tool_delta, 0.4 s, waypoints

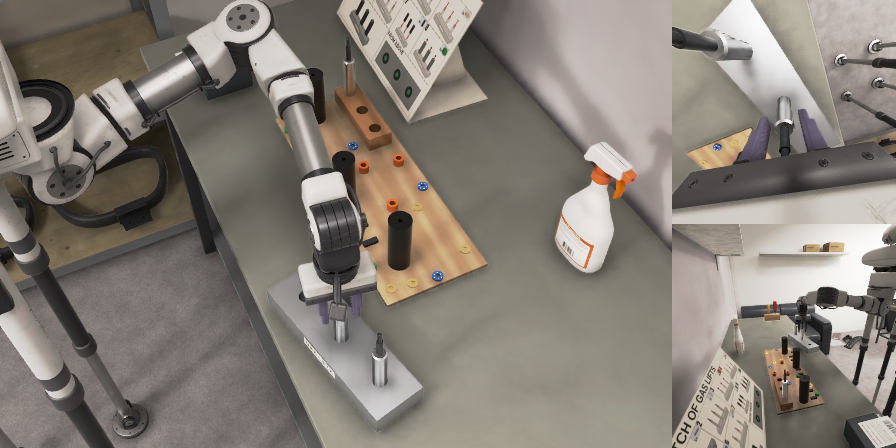R -41 1090 695, -1 100 0, -97 0 -24, 40. Base. Camera 1209, -3 78 63, 100 4 0

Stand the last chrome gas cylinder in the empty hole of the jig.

R490498418 B500500500
